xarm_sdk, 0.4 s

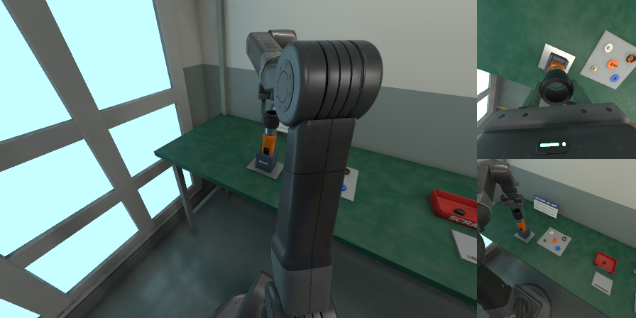R 488 273 236, 0 0 -100, 47 -88 0, 56. Base. Camera -96 48 512, 67 43 -60, 54 -84 0
arm.set_servo_cartesian([488.3, 273.3, 236.4, -179.9, 0.0, 28.3])
arm.set_gripper_position(432)
base.move(0.0, 0.0, 0.0)

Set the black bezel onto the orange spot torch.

arm.set_servo_cartesian([488.0, 274.2, 227.7, -179.9, 0.1, 28.4])
arm.set_gripper_position(345)
